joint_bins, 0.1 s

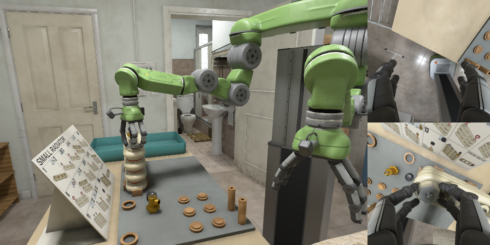R joints 17 15 84 1 135 126 -152, 570 -344 209, -1 0 -100, 0 -100 0, 40, tips 19 -28 146, 18 29 147, -18 28 146, -18 -29 146. L joints 8 -26 92 52 75 -164 156, 460 252 210, 0 0 -100, 0 -100 0, 126, tips 18 74 147, 18 -74 147, -18 -74 147, -18 74 147. Torso joints 830. Base. Camera 925 391 458, -62 -75 -21, -77 64 -2

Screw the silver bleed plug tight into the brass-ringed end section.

128 127 128 129 128 128 124 61 128 132 128 128 126 128 128 126 128 128 133 128 128 128 128 128 128 128 128 255 128 128 128 128 128 128 128 128 128 128 128 128 128 128 128 128
